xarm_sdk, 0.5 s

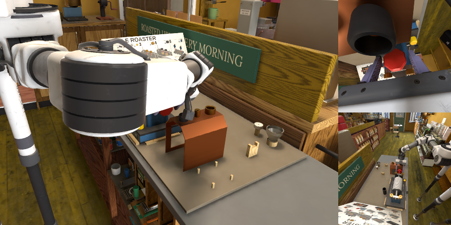R 562 95 141, -18 61 -77, -96 -29 0, 65. Base. Camera 395 -601 494, 22 86 -46, 97 -24 2
arm.set_servo_cartesian([562.0, 95.0, 141.1, -179.7, 39.8, -73.0])
arm.set_gripper_position(501)
base.move(0.0, 0.0, 0.0)

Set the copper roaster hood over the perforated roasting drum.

arm.set_servo_cartesian([577.2, 68.7, 169.8, -179.7, 33.5, -73.0])
arm.set_gripper_position(254)
base.move(-0.1, 0.0, 0.0)
